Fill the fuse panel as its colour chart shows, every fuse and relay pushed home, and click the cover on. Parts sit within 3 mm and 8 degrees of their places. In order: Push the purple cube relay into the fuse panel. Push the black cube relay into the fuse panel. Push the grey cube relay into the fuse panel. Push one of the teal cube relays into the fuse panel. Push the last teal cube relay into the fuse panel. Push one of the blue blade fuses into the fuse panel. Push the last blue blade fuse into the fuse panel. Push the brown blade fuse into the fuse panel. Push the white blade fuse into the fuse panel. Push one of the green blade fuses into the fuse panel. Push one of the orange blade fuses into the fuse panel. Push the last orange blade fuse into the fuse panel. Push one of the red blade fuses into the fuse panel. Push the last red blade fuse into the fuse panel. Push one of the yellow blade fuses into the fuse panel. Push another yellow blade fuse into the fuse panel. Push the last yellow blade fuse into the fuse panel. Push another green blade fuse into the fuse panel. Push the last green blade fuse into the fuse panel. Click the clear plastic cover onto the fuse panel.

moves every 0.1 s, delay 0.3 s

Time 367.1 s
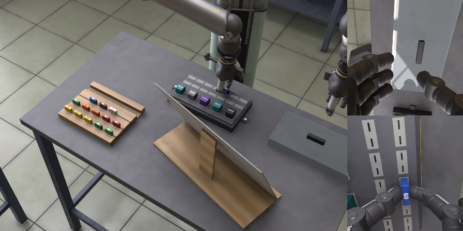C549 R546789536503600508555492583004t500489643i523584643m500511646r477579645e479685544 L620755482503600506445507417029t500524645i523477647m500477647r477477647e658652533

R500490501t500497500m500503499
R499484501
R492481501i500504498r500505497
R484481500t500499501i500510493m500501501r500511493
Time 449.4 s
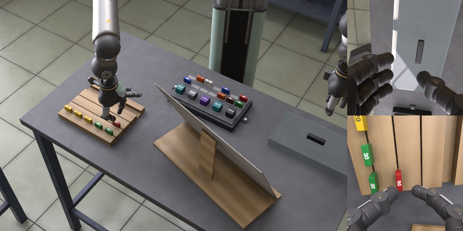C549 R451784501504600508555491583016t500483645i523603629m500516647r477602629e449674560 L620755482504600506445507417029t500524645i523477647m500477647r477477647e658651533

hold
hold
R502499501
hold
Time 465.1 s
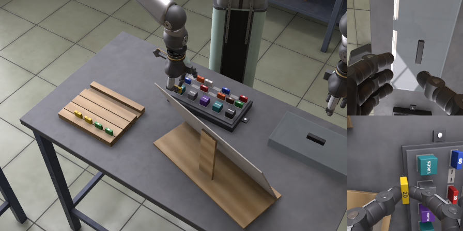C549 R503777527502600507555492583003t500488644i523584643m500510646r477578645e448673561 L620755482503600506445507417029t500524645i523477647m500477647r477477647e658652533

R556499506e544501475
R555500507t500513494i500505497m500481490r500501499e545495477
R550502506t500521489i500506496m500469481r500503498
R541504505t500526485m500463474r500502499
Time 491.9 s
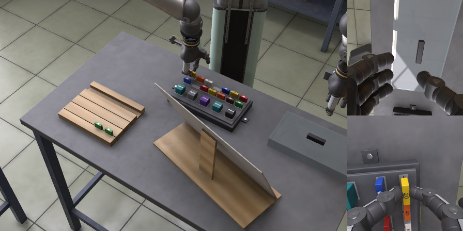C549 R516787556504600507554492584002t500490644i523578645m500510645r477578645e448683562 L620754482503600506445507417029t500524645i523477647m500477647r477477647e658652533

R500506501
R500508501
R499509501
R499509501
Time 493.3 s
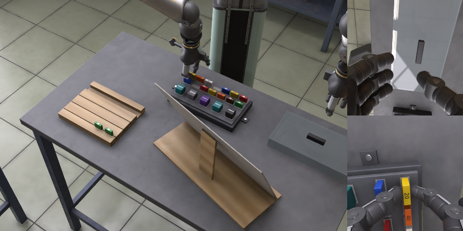C549 R516789556504600507554492584005t500489643i523579645m500512646r477579645e448684562 L620755482503600506445507417029t500524645i523477647m500477647r477477647e658652533

R500484500
R495481497
R487481492t500498500i500511494m500501500r500511494
R476485485t500497501i500515491m500502501r500515491
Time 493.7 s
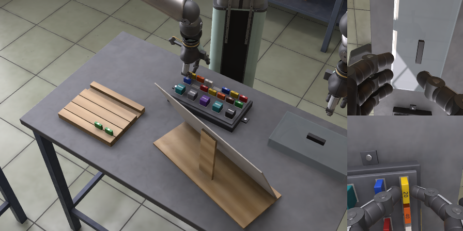C549 R516787556504600507554492584008t500487644i523579645m500513646r477579645e448683562 L620754482503600506445507417029t500524645i523477647m500477647r477477647e658652533

R469490478t500497501i500519488r500519488
R461495473t500497501i500513491r500513491
R457498470i500510493r500510493
R455500469
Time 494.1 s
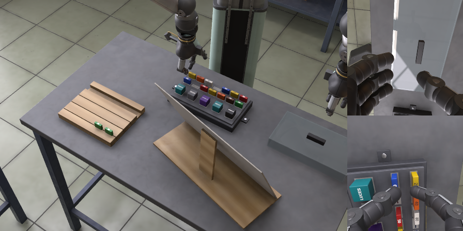C549 R510780552504600507554492584011t500486644i523586641m500514646r477586641e444677565 L620755482503600506445507417029t500524645i523477647m500477647r477477647e658652533

R455499469i500503497r500504497
R455499469m500501500e497493503
R455499469i500503497
R455499468
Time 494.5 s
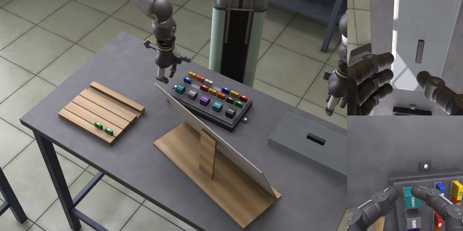C549 R492779539504600507554492584014t500483645i523601631m500515646r477600631e437673573 L620754482503600506445507417029t500524645i523477647m500477647r477477647e658652533

R455499469500501501500i500504496r500501499
R456498469i500504496
R456498469
R456499469
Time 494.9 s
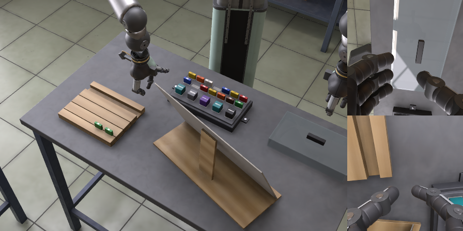C549 R472779525504600508554491583015t500483645i523599632m500516646r477602630e436671575 L620754482503600506445507417029t500524645i523477647m500477647r477477647e658652533

R457499470
R460502472
R465507476
R475513482
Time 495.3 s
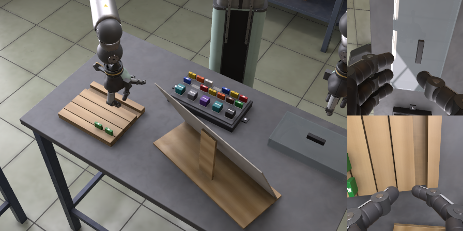C549 R455779512504600508555491583015t500483645i523599632m500516646r477601630e440671569 L620754482504600506445507417029t500524645i523477647m500477647r477477647e658652533

R484516489
R492511495
R498503500
hold
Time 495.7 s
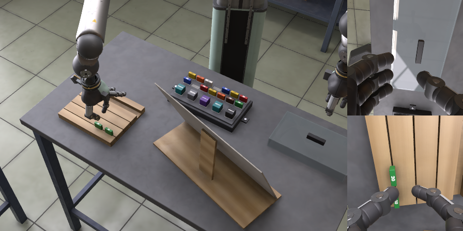C549 R437783499504600508555491583015t500483645i523599632m500516646r477601630e450676559 L620755482504600506445507417029t500524645i523477647m500477647r477477647e658652533

R501499503
hold
R502504502
R502510503499500501500
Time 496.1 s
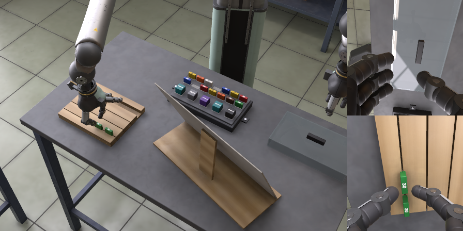C549 R435786498504600508555491583015t500483645i523599632m500516646r477601630e454680556 L620755482503600506445507417029t500524645i523477647m500477647r477477647e658652533

R502511503
R501510502t500501500i500503497m500499500
R501507502t500504500m500495500
R501503502
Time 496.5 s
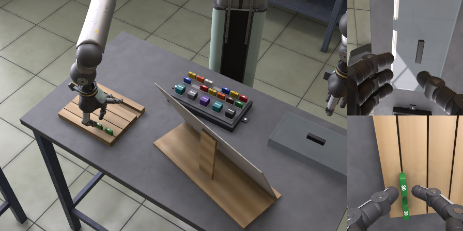C549 R435788498503600508555492583015t500483645i523599632m500516646r477601630e454681557 L620755482503600506445507417029t500524645i523477647m500477647r477477647e658652533

R501500502t500504500m500495500
Rt500503499m500495498r500501499
Rt500511495i500502499m500483492r500499501
Rt500519491i500499501m500472484r500496504
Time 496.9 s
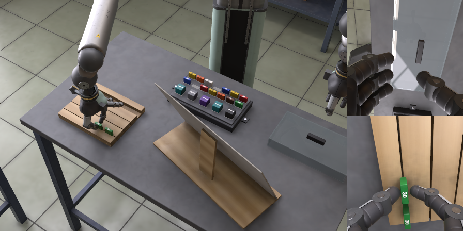C549 R435792498503600507555492583010t500485645i523598633m500513647r477601630e456684556 L620755482503600506445507417029t500524645i523477647m500477647r477477647e658652533

Rt500520490i500495504m500471483r500493506
R501497502i500493505r500492506
R501493502i500493505m500473484
R501487502t500518491i500495504m500473485r500494504
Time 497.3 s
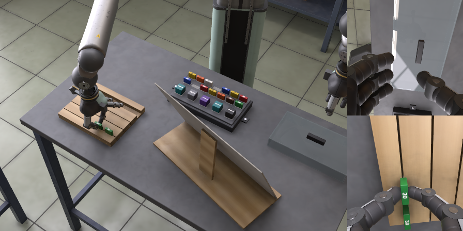C549 R435792498503600507555492583004t500488644i523599633m500509645r477601631e456684556 L620754482503600506445507417029t500524645i523477647m500477647r477477647e658652533

R502481503t500517491i500493504m500474485r500493504
R503477504
R507476506t500517492m500475486r500493504
R514476510i500495503r500493504e487479508
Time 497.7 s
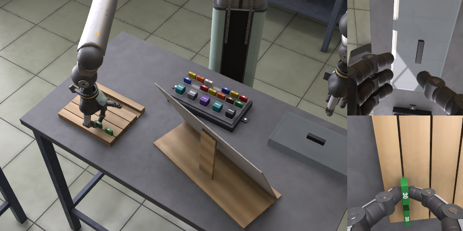C549 R435790498503600507555493583003t500489644i523592638m500509645r477592638e454682557 L620755482503600506445507417029t500524645i523477647m500477647r477477647e658652533

R523482516i500495503r500494503e484481512
R531487520e484488516
R538494524
R542497525i500499500r500497501
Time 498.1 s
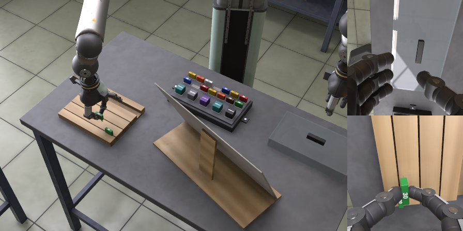C549 R438780499503600507555493583003t500489644i523585642m500509645r477584642e447674561 L620754482503600506445507417029t500524645i523477647m500477647r477477647e658652533

R545499525501500499500
R546500525
R546500524t500516492i500498501m500476487
R546499523
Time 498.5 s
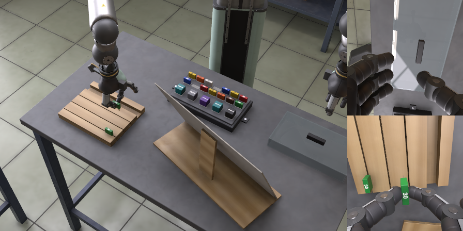C549 R453777509502600506555493583003t500489644i523581644m500509645r477580644e440670569 L620754482503600506445507417029t500524645i523477647m500477647r477477647e658651533

R547499523
R547500522e509502488
R548500520
R548499519
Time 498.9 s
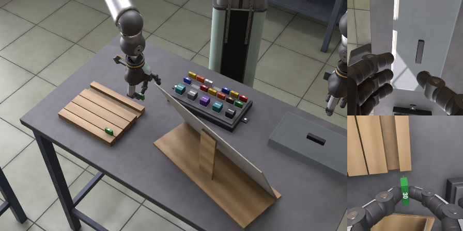C549 R473777519503600507555493583003t500489644i523579645m500509645r477578645e438671571 L620755482503600506445507417029t500524645i523477647m500477647r477477647e658651533

R547499519
R548500519
R548500517
R549499517e528505476
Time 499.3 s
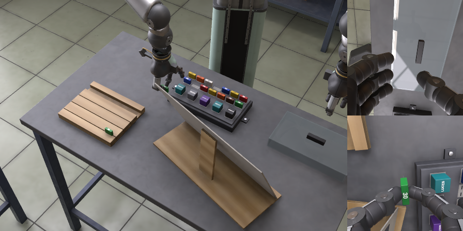C549 R494777528503600507555493583003t500489644i523578645m500509645r477578645e442672566 L620754482503600506445507417029t500524645i523477647m500477647r477477647e658652533

R549499516
R548500515t500519490m500471483
R544502513t500524486m500465477
R537504510t500525486m500464476
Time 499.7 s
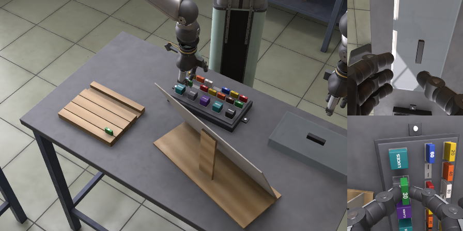C549 R515777535503600507555493583003t500489644i523578645m500509645r477578645e452675557 L620754482503600506445507417029t500524645i523477647m500477647r477477647e658652533

R528508508t500525485
R518512506
R508515503
R502515502
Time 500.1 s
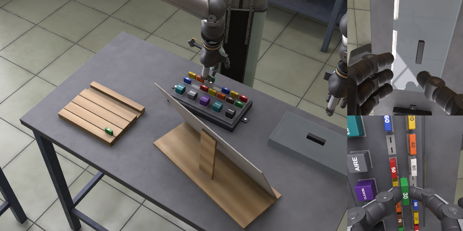C549 R532777540503600507555493583002t500489643i523578645m500509645r477578645e465679549 L620755482503600506445507417029t500524645i523477647m500477647r477477647e658652533

R499509501
hold
hold
hold
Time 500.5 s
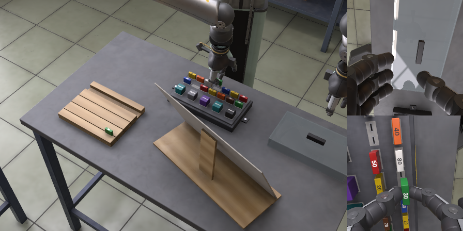C549 R539784542503600507555492583002t500490643i523578645m500509645r477578645e470684547 L620755482503600506445507417029t500524645i523477647m500477647r477477647e658652533

hold
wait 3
R498500501
R497501500501500499500
hold
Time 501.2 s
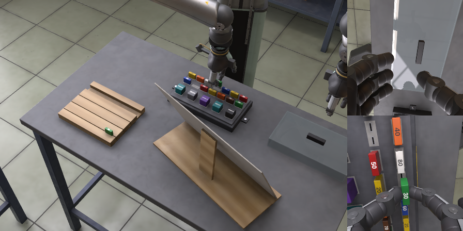C549 R539785542503600507555492583002t500490643i523578645m500509645r477578645e470684547 L620755482503600506445507417029t500524645i523477647m500477647r477477647e658652533

R499501500
R500502501
R500503501
R500503501
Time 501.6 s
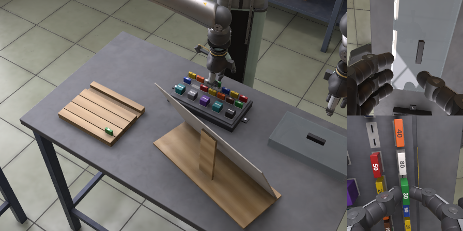C549 R538785541504600508555491583002t500490643i523578645m500509645r477578645e469684548 L620755482503600506445507417029t500524645i523477647m500477647r477477647e658652533

R499504501
R499504501
R499504501
R499504501e503499498
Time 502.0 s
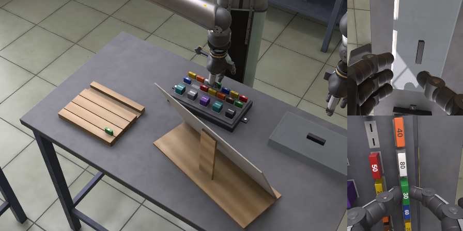C549 R538787541504600508555491583002t500490643i523578645m500509645r477578645e470685548 L620755482503600506445507417029t500524645i523477647m500477647r477477647e658652533

hold
hold
hold
R499504501
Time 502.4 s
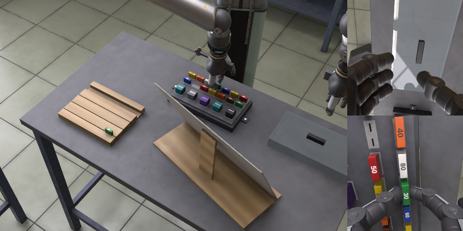C549 R538788541504600508555491583002t500490643i523578645m500509645r477578645e470685548 L620755482503600506445507417029t500524645i523477647m500477647r477477647e658652533

R499506501
R499508502
R499509502
R498509501t500523487
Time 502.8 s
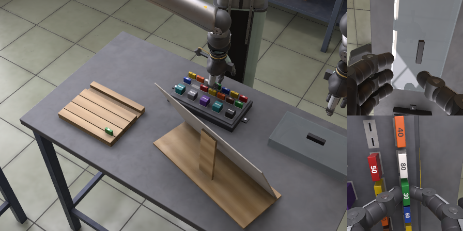C549 R538788541504600508555491583002t500490643i523578645m500510645r477578645e470685548 L620754482503600506445507417029t500524645i523477647m500477647r477477647e658652533

R499507501
Rm500462475
Rt500518491m500470483
R499504502t500506498m500489496
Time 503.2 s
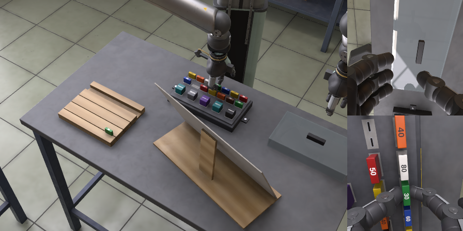C549 R538790541504600508555491583002t500490643i523578645m500510645r477578645e470686548 L620755482503600506445507417029t500524645i523477647m500477647r477477647e658652533

R499501502t500499500m500500501
R499500502
R499499502m500500499
R499498502t500499500m500500499
R499496502t500499500m500501499
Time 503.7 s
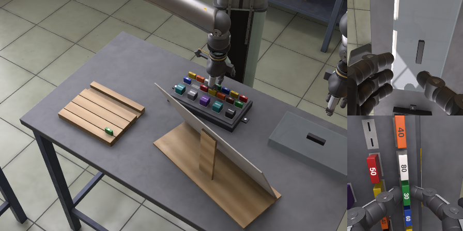C549 R538790541504600508555491583004t500489643i523578645m500511646r477578645e470686548 L620755482503600506445507417029t500524645i523477647m500477647r477477647e658652533

R500490501t500499499m500500499
R499484501
R492482500
R484482499t500498501i500511494m500502501r500511494
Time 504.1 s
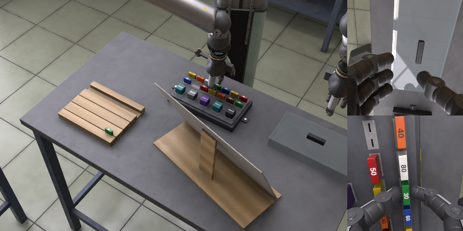C549 R538789541504600508555491583007t500488643i523578645m500513646r477578645e470686548 L620755482503600506445507417029t500524645i523477647m500477647r477477647e658652533

R473485497t500497502i500516490m500503501r500517491
R463490495t500496502i500518489r500517490
R455495492i500513491m500502501r500513491
R449498489i500510493r500509492
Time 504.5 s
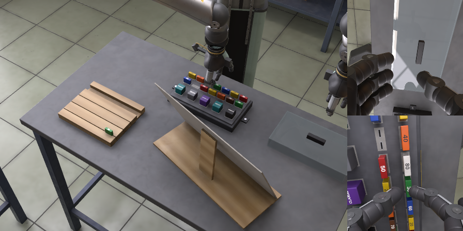C549 R535782541504600508555491583007t500487642i523580645m500512645r477579644e466681549 L620755482503600506445507417029t500524645i523477647m500477647r477477647e658652533

R447500487t500498501r500507494e472491522
R449500485r500505496e477491520
R450499482i500504496e481493518
R450499481e484493516
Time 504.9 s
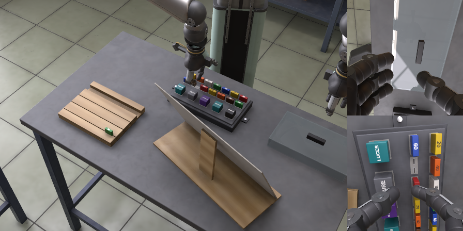C549 R516779537504600508555491583014t500484644i523598633m500515646r477597633e452677558 L620755482503600506445507417029t500524645i523477647m500477647r477477647e658652533

R451499479499500501500i500504496
R453499476i500504496
R454499474i500504496
R455499473
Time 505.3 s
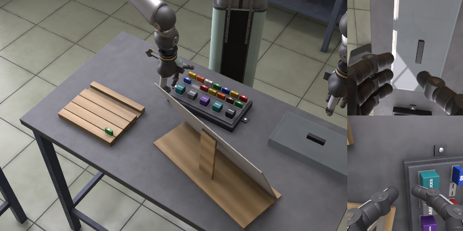C549 R494779529504600508555491583015t500483645i523599632m500516647r477603629e442673567 L620755482503600506445507417029t500524645i523477647m500477647r477477647e658651533

R456499470
R458498469
R459498467i500504496
R461499467
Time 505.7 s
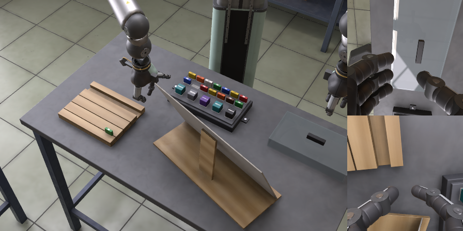C549 R473779517504600508555491583015t500483645i523599633m500516647r477602629e440672569 L620754482503600506445507417029t500524645i523477647m500477647r477477647e658651533

R466502468
R471507472i500504496
R480513479
R487516486
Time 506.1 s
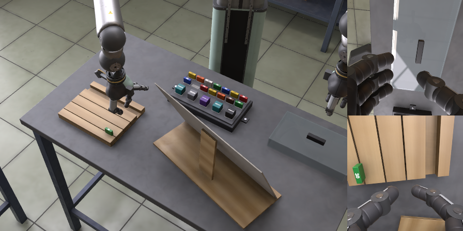C549 R455779503504600508555491583015t500483645i523598633m500516647r477602629e446673563 L620754482504600506445507417029t500524645i523477647m500477647r477477647e658651533

R493510494i500504496
hold
hold
hold
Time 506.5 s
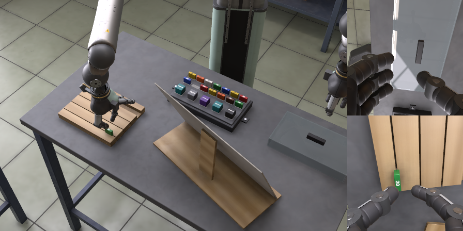C549 R445785492504600509555491583015t500483645i523598633m500516647r477602629e460680552 L620755482504600506445507417029t500524645i523477647m500477647r477477647e658651533

Ri500504496
hold
R502499503i500506494
R503499503
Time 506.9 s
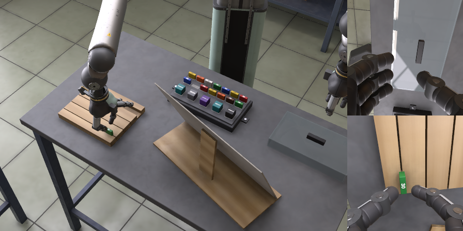C549 R445786491504600508555491583015t500483645i523598633m500516647r477602629e462681551 L620754482503600506445507417029t500524645i523477647m500477647r477477647e658651533

hold
Ri500504496
hold
hold
